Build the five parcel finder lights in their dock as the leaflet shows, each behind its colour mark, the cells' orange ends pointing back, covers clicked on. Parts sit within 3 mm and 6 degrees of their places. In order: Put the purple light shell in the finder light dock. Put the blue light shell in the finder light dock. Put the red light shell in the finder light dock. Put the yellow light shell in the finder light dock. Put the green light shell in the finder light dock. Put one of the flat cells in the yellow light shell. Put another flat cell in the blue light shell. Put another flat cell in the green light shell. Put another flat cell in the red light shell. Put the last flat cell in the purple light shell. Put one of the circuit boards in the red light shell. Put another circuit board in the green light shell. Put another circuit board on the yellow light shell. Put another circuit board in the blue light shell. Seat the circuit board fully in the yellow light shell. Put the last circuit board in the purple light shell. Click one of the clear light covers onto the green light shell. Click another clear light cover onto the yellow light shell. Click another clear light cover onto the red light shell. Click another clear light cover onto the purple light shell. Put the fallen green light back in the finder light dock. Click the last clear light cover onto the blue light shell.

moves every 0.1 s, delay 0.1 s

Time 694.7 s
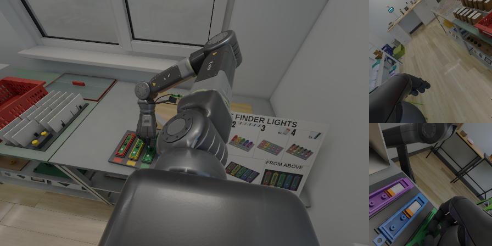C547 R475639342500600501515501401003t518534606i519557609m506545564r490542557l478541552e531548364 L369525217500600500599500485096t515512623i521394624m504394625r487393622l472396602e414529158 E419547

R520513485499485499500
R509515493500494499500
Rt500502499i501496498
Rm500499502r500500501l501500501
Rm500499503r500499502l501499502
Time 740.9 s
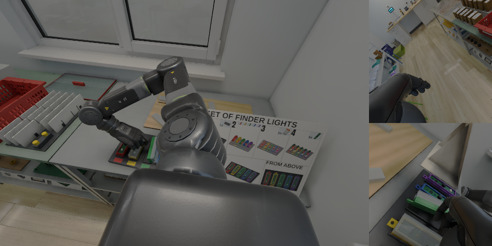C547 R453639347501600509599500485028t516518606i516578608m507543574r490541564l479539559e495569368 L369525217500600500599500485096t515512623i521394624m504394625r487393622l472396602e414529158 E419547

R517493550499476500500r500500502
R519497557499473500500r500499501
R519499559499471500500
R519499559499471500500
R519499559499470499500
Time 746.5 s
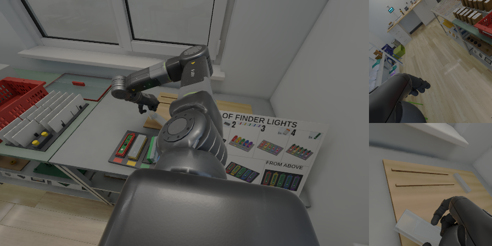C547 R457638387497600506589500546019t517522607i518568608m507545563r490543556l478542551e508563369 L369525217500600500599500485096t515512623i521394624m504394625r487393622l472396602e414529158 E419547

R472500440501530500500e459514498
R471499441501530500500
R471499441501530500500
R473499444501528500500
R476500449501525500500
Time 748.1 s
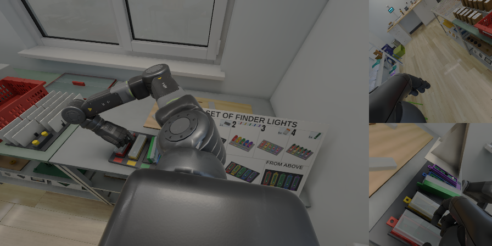C547 R438645348503599511597500477019t517522607i518568608m507545563r490543556l478542551e481575364 L369525217500600500599500485096t515512623i521394624m504394625r487393622l472396602e414529158 E419547

R501503499
R501502499
hold
Rt501509496i501490497l501500499
hold
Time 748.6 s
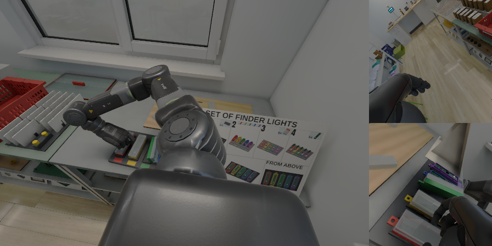C547 R438646348503599511597500477019t517523607i518569608m507545563r490543556l478542551e481576364 L369525217500600500599500485096t515512623i521394624m504394625r487393622l472396602e414529158 E419547

hold
R500501499t501510496i501489496
R500504499i501488495
R501506499
R501508499
R501510499
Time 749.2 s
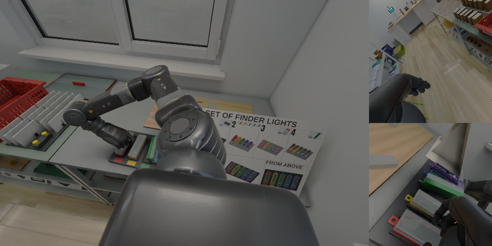C547 R437646348502599511597500477020t517523607i517569607m507545563r490543556l478541551e480576364 L369525217500600500599500485096t515512623i521394624m504394625r487393622l472396602e414529158 E419547

R501511499
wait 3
R501509499
R501506499
R501503499
R501500499
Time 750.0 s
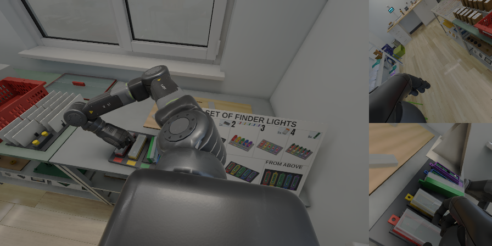C547 R437646348502599511597500478020t517523606i517569607m507545563r490543556l478541551e480576364 L369525217500600500599500485096t515512623i521394624m504394625r487393622l472396602e414529158 E419547

R501497499500500500500
R501495499
R501494499
hold
hold
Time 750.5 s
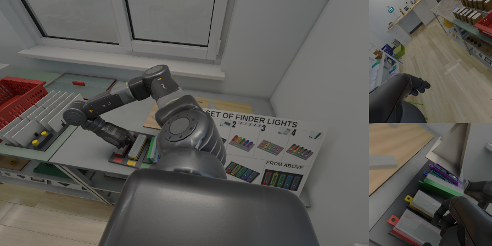C547 R438645348502599511598500478019t517522607i517568608m507545563r490543556l478541551e481576364 L369525217500600500599500485096t515512623i521394624m504394625r487393622l472396602e414529158 E419547

hold
hold
R500500499
R500502499t500508497i501491497
R500502499t500503499i500497499
Rt500499500i500501500
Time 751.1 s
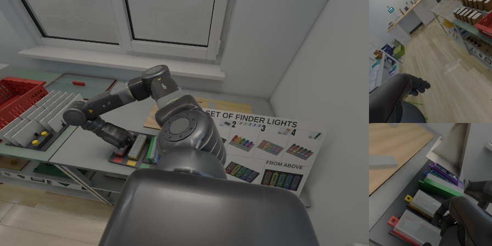C547 R438646348503599511598500478019t517523607i517569608m507545563r490543556l478541551e480576363 L369525217500600500599500485096t515512623i521394624m504394625r487393622l472396602e414529158 E419547

Rt500498500
Rt500497500i500502500
Rt500497500i500503500
Rt499496500i499506500m500500502r500499501l500499501
Rt500498500m500499506r500498504l501497503
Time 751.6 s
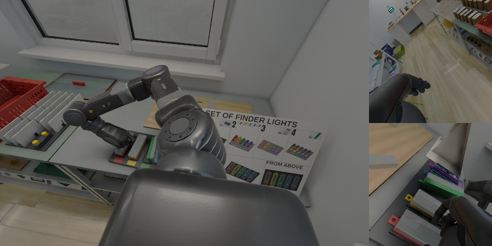C547 R438646348502599511597500478025t516519607i517572608m507545563r490543556l478541551e480576363 L369525217500600500599500485096t515512623i521394624m504394625r487393622l472396602e414529158 E419547

Rt500499499r500499504l500498505
Rm500500506r500499507
R501497499m500500506l500500502
R501487499i500500499r500499505l500501503
R502476501500499500500r500500502
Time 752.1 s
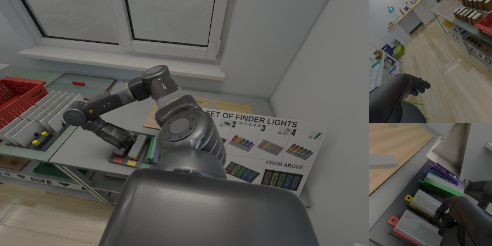C547 R438644348502599511597500478027t516518606i516576608m507544573r490540564l478539556e481575364 L369525217500600500599500485096t515512623i521394624m504394625r487393622l472396602e414529158 E419547

R513477513499490500500r500500502l500500503
R525485527498481500500
R535493539497473500500
R539497544497470500500l501500501
R541498546497468499500
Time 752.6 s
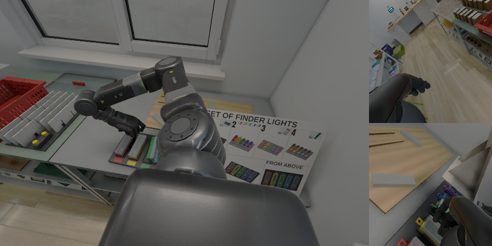C547 R452638365499600506598500518027t516518606i516576607m507544574r490540566l479539559e496568368 L369525217500600500599500485096t515512623i521394624m504394625r487393622l472396602e414529158 E419547

R540499545497468499500
R540500546497468499500
R539504544497469498500
R533510537498473498500
R525517528499479498500
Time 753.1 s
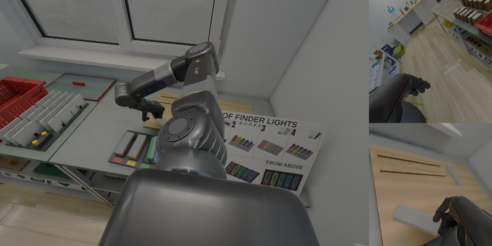C547 R469640385499600501579500562027t516518606i516576607m507544574r490540566l479539560e519557368 L369525217500600500599500485096t515512623i521394624m504394625r487393622l472396602e413529158 E419547

R514521517500488499500
R506520507500495500500
R501512501
hold
hold
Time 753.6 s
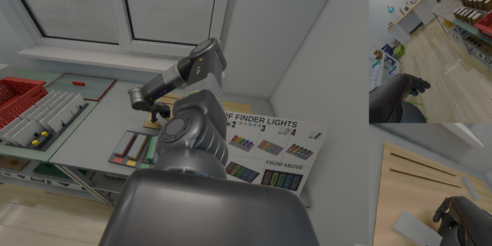C547 R474648390500600500571500570027t516518606i516576607m507544574r490540566l479539560e520556368 L369525217500600500599500485096t515512623i521394624m504394625r487393622l472396602e414529158 E419547

hold
R500502498
R500506498
R500507499
R500506499
R500504499
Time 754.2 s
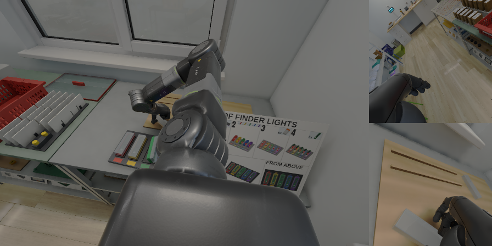C547 R474651390500600500571500570027t516518606i516576607m507544574r490540566l479539560e519557368 L369525217500600500599500485096t515512623i521394624m504394625r487393622l472396602e414529158 E419547

R500502499
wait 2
Rt500502500i500498500
Rt500505500i500495500
hold
Ri500495500
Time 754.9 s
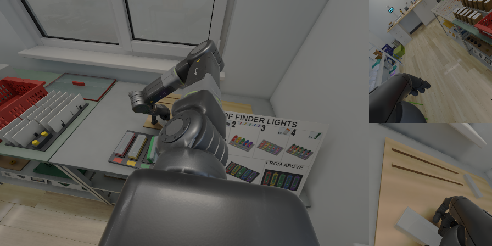C547 R473652390500600500571500570023t516521606i517572607m507544574r490540566l479539560e519557368 L369525217500600500599500485096t515512623i521394624m504394625r487393622l472396602e414529158 E419547

Ri501495500
Rt500501500
Rt500499500i500499500r500500499
Rt500502499i500498499m500500498r500500498l500500498
Rm500500497r500500497
Rt501504499i501495499m500500497r500500497l500500497
Rm500500497r500500497
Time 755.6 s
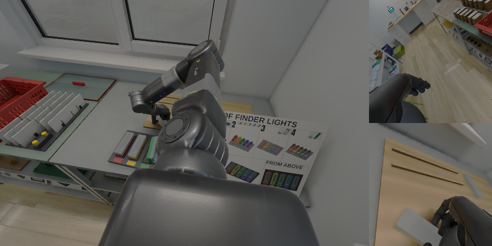C547 R473651390500600500571500570019t517522607i517569608m507544571r490540563l479539557e519557368 L369525217500600500599500485096t515512623i521394624m504394625r487393622l472396602e414529158 E419547

Rt500504499m500500497r500500497l500500498
Rt500505498i501493498m500500497l500501498
Rt500506498m500500497r500501498l500501498
R500493499
R500480499t500507498i501491497m500501498r499501498l500501498
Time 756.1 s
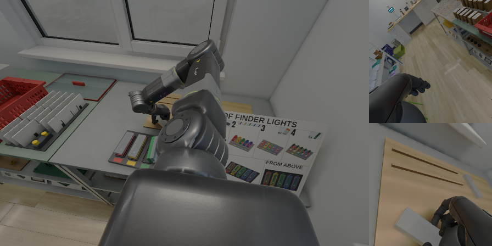C547 R474651390500600500571500570019t517523607i517569608m507544567r491541560l479540554e519557368 L369525217500600500599500485096t515512623i521394624m504394625r487393622l472396602e414529158 E419547

R504470491501505500500t500508497i501490496m500501498r499501498l500501498
R511466475501512501500t501509497i502489496m500501498r500501497l500501498
R518473459502520501500e516495496
R523484448502526501500
R525494442502530501500m500500498r499501499l500500499
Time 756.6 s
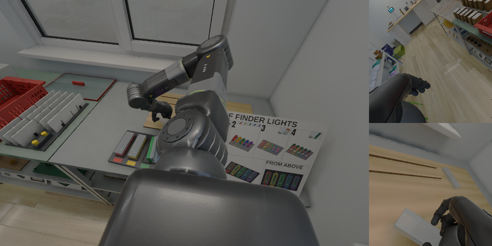C547 R481637373498600503589500546019t517523607i518569608m507545564r490542557l478542552e526553366 L369524216500600500599500485096t515512623i521394624m504394625r487393622l472396602e414529158 E419547

R526498440503531501500
R527500439503532500500
R527500439502531500500
R525500442502530500500
R523500448502527500500
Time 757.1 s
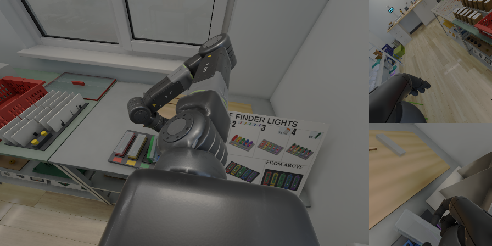C547 R493637346500600509600500499019t517523607i518568608m507545563r489543556l478542551e527552366 L369524217500600500599500485096t515512623i521394624m504394625r487393622l472396602e414529158 E419547

R517504460501520499500
R510511477500512499500
R504513489500506500500
R501508496
hold
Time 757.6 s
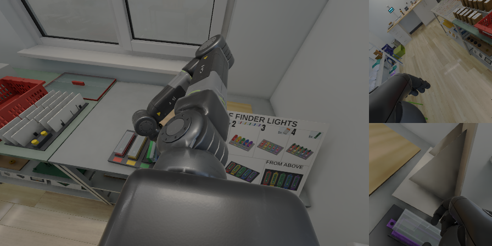C547 R498641335502599511598500478019t517523607i518568608m507545563r489543556l478542551e525553367 L369524217500600500599500485096t515512623i521394624m504394625r487393622l472396602e414529158 E419547

hold
hold
R499500498
R499501497500499499500
hold
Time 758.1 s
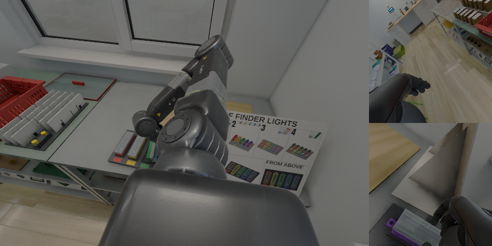C547 R498642334503599511598500479019t517523607i518568608m507545563r489543556l478542551e524554367 L369524217500600500599500485096t515512623i521394624m504394625r487393622l472396602e414529158 E419547

R499500499
R499502499
R500505499
R500506499
R500504499
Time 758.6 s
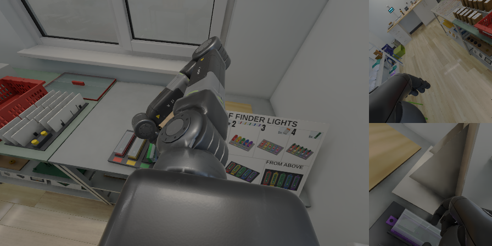C547 R498644334503599511598499479019t517523607i518568608m507545563r489543556l478542551e522555367 L369524217500600500599500485096t515512623i521394624m504394625r487393622l472396602e414529158 E419547

R500503499
hold
R500500499
hold
hold
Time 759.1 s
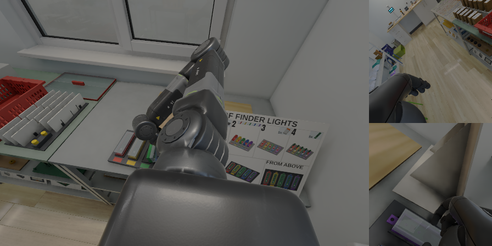C547 R498645334503599511598499479019t517523607i518568608m507545563r489543556l478542551e522556367 L369524217500600500599500485096t515512623i521394624m504394625r487393622l472396602e414529158 E419547

R500501499t500511496i502488495r500500499
R500503499
R500505499i501488495
R500508500
R500509500
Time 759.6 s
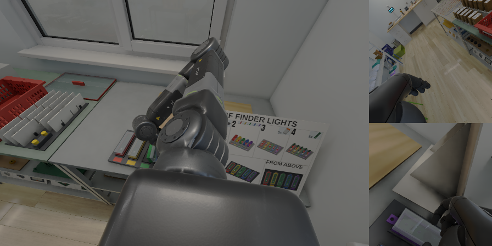C547 R498646334503599511598499479020t517523606i518569608m507545563r490543556l478542551e521556368 L369524217500600500599500485096t515512623i521394624m504394625r487393622l472396602e414529159 E419547

R500510499
hold
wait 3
R500505499
R500501499
R500498499
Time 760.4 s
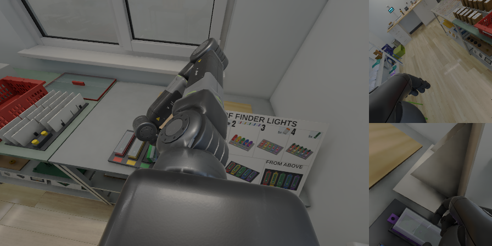C547 R498646334503599511598499480020t517522606i517569606m507545563r490543556l478542551e521556368 L369524217500600500599500485096t515512623i521394624m504394625r487393622l472396602e414529159 E419547

R500496499
R499495499
R499494499
hold
hold
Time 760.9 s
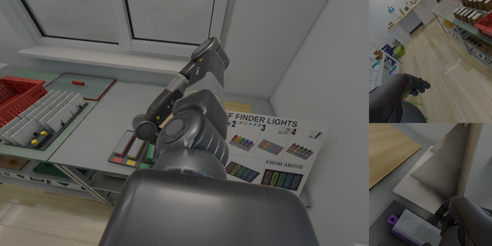C547 R498644334503599511598499479020t517522608i517568608m507545563r490543556l478542551e522555367 L369524217500600500599500485096t515512623i521394624m504394625r487393622l472396602e414529158 E419547

hold
hold
hold
R499498499
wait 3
R499501499
R499503499t501509496i502491496
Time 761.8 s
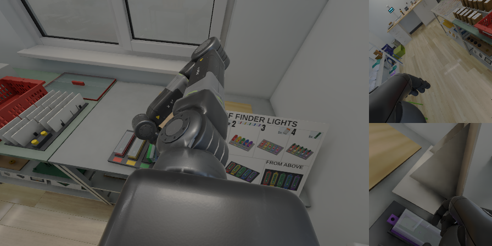C547 R498644334503599511598499479020t517522608i517568608m507545563r490543556l478542551e522555367 L369524217500600500599500485096t515512623i521394624m504394625r487393622l472396602e414529158 E419547

Rt500503499i500497499
Rt500499500i499500500
Rt499498500i499501500
Rt500497500i500502500
Rt500497500i500503500
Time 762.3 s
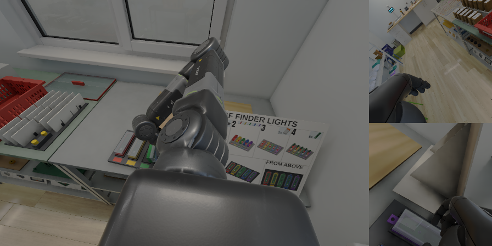C547 R498645334503599511598499479021t517521608i517569608m507545563r490543556l478542551e521556368 L369524217500600500599500485096t515512623i521394624m504394625r487393622l472396602e414529158 E419547

Rt499495500i499506500m500499502r500499501l500499501
Rt499498499m500499506r501497503l500500503
Rm500498507r500498506l501499503
Ri500501499m500499507r500499504l501497504
R500497500m500500506r500500503l501498505
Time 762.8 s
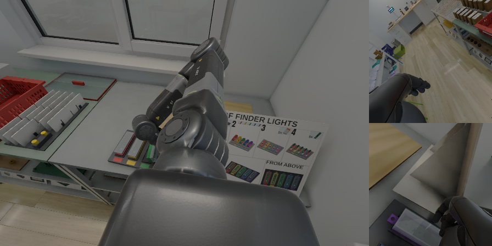C547 R498645334503599511598499479027t516517607i516576608m507543569r490540560l478541554e521556368 L369524217500600500599500485096t515512623i521394624m504394625r487393622l472396602e414529158 E419547

R500487500t500501500r500500502l500500503
R498475500r500500502l500501503
R490466502500502500500r500500502l501500502e514495497
R478464505500505500500r500500502l501500501
R461474511498513501500r500500502l501500501
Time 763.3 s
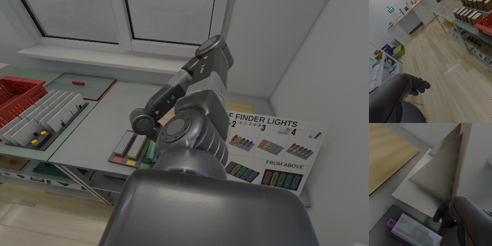C547 R493634335503599510597500476026t516518607i516576607m507543574r490540564l479539559e525555367 L369525217500600500599500485096t515512623i521394624m504394625r487393622l472396602e413529158 E419547

R450487515497521501500r500500502
R447495516496528502500
R453498513496532502500
R464499510497530503500
R473499508497526503500
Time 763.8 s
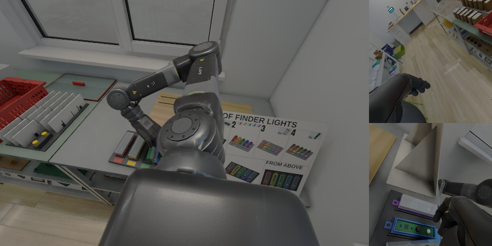C547 R472630342504600503579499438026t516519607i516576607m507543574r490540566l479539560e517558368 L369525217500600500599500485096t515512623i521394624m504394625r487393622l472396602e414529158 E419547

R481499505498521503500
R488499503499515503500
R494499501500508502500
hold
hold
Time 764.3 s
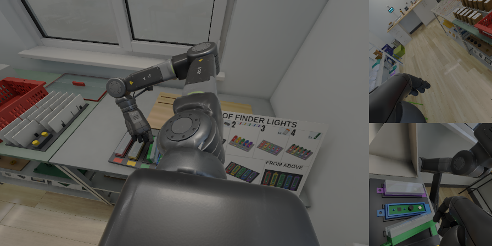C547 R464630344500600500559500419026t516519607i516576607m507543574r490540566l479539560e517558368 L368525217500600500599500485096t515512623i521394624m504394625r487393622l472396602e413529158 E419547

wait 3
R501499499
hold
hold
R501498499
hold
hold
R500499499t501499501i500501502
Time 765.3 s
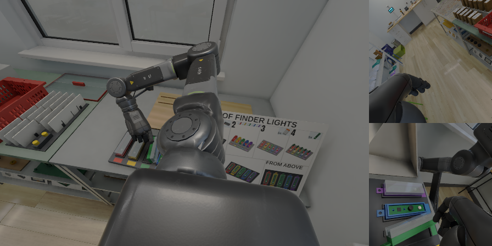C547 R464630344500600500559500419026t516519607i516576607m507543574r490540566l479539560e518558368 L368525217500600500599500485096t515512623i521394624m504394625r487393622l472396602e413529158 E419547

Rt502495508i499507510
Rt501486515i498518516
Rt500476515i499523514
Rt498475508i501518506
Rt500483502
Rt499493499i501505499
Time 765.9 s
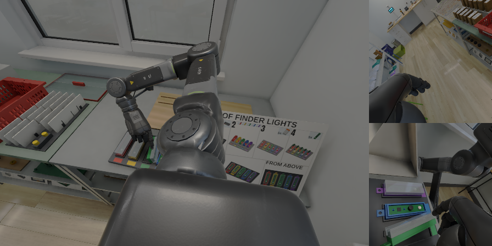C547 R464630344500600500559500419066t516492624i515602625m507543574r490540566l479539560e518558368 L368525217500600500599500485096t515512623i521394624m504394625r487393622l472396602e413529158 E419547

hold
hold
Rt499500500
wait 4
Re499496500 Le500500502
hold
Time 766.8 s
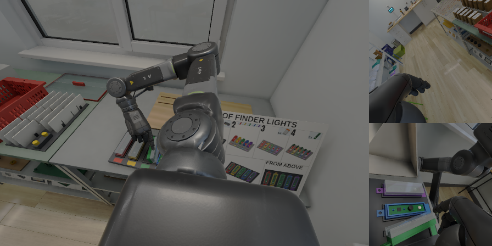C547 R464630344500600500559500419072t515488623i516606624m507543574r490540566l479539560e517557368 L369525217500600500599500485096t515512623i521394624m504394625r487393622l472396602e413529158 E419547

hold
Re498496500 Le500501501
R500499499
hold
Re498495500 Le500499501
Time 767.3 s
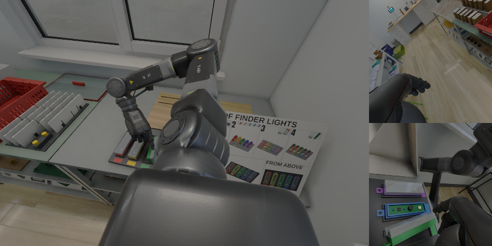C547 R464630344500600500559500419072t515488623i516606624m507543574r490540566l479539560e517556368 L369525217500600500599500485096t515512623i521394624m504394625r487393622l472396602e413529158 E419547

R501499499500504500500t500505501i500495501
R502499499500511500500t500510502i500490502
R501498498501519500500t500511501i500488501
R502499498502527500500t500513500i500486500
R502499497502532500500t499510500i499488500
